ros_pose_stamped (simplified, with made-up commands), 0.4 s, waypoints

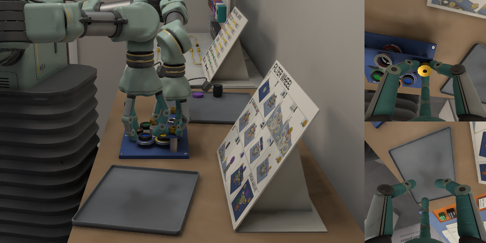R 457 -301 158, 0 0 -100, 69 -73 0, 46, tips 0 -31 146, 27 16 147, -27 15 146. L 483 -67 78, 0 0 -100, 79 -62 0, 23, tips 0 19 146, 17 -12 146, -17 -9 146. Base. Camera 753 -1381 573, -17 93 -33, 98 19 1
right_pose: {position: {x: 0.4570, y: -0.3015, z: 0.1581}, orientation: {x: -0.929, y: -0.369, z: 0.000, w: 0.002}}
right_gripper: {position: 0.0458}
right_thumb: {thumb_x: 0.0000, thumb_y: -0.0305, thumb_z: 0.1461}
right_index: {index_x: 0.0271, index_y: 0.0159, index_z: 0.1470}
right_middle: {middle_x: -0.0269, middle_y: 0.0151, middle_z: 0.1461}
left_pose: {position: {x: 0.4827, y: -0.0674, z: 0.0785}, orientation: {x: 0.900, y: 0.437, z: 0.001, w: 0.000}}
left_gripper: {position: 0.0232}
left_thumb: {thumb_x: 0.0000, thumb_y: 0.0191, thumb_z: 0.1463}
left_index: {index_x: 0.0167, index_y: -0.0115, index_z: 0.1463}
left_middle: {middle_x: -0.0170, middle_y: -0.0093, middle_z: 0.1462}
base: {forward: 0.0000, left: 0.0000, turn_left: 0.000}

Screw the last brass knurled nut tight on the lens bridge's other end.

right_pose: {position: {x: 0.4576, y: -0.3006, z: 0.1580}, orientation: {x: -0.929, y: -0.369, z: 0.001, w: 0.002}}
right_gripper: {position: 0.0450}
right_thumb: {thumb_x: 0.0000, thumb_y: -0.0299, thumb_z: 0.1461}
right_index: {index_x: 0.0270, index_y: 0.0159, index_z: 0.1470}
right_middle: {middle_x: -0.0265, middle_y: 0.0149, middle_z: 0.1460}
left_pose: {position: {x: 0.4840, y: -0.0664, z: 0.0781}, orientation: {x: 0.996, y: -0.087, z: 0.000, w: -0.001}}
left_gripper: {position: 0.0087}
left_thumb: {thumb_x: 0.0000, thumb_y: 0.0048, thumb_z: 0.1399}
left_index: {index_x: -0.0007, index_y: 0.0031, index_z: 0.1355}
left_middle: {middle_x: 0.0031, middle_y: 0.0004, middle_z: 0.1352}
base: {forward: 0.0001, left: 0.0001, turn_left: 0.001}
